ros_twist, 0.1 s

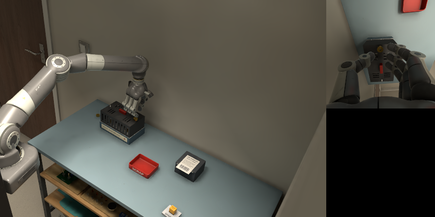R 709 -278 208, -2 1 -100, -94 34 2, 31, tips 0 -28 176, 30 26 178, 0 26 178, -30 25 178. Base. Camera -629 -861 1272, 77 25 -58, 37 -93 9

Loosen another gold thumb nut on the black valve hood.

twist: {linear: {x: 0.002, y: 0.001, z: -0.083}, angular: {x: 0.00, y: 0.00, z: 0.00}}
gripper: {position: 0.031}
thumb: {thumb_x: 0.000, thumb_y: 0.000, thumb_z: 0.000}
index: {index_x: 0.000, index_y: 0.000, index_z: 0.000}
middle: {middle_x: 0.000, middle_y: 0.000, middle_z: 0.000}
ring: {ring_x: 0.000, ring_y: 0.000, ring_z: 0.000}
cmd_vel: {linear: {x: 0.000, y: 0.000}, angular: {z: 0.00}}
